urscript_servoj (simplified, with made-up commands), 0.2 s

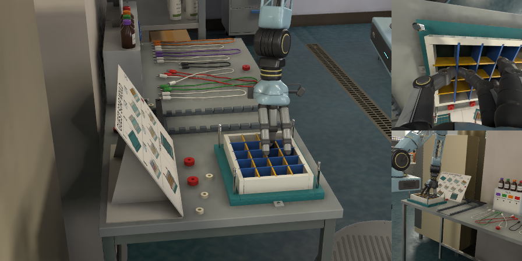R joints -6 43 26 126 -40 11 -39, 511 291 950, 1 20 -98, -21 96 19, 0, tips 0 -12 175, 30 98 175, 0 8 177, -30 98 176. Torso joints 664. Base. Camera 571 1829 1736, 9 -89 -44, -100 -9 -2
servoj([-0.1000, 0.7576, 0.4451, 2.1989, -0.6963, 0.1907, -0.6751])
rq_move(255)
set_thumb([0.000, -0.012, 0.175])
set_index([0.030, 0.098, 0.175])
set_middle([0.000, 0.008, 0.177])
set_ring([-0.030, 0.098, 0.176])
set_torso([0.664])
set_base([0.000, 0.000, 0.0000])

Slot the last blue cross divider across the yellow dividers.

servoj([-0.1047, 0.7612, 0.4384, 2.1979, -0.6987, 0.1846, -0.6737])
set_thumb([0.000, 0.008, 0.164])
set_index([0.030, 0.098, 0.176])
set_middle([0.000, -0.024, 0.158])
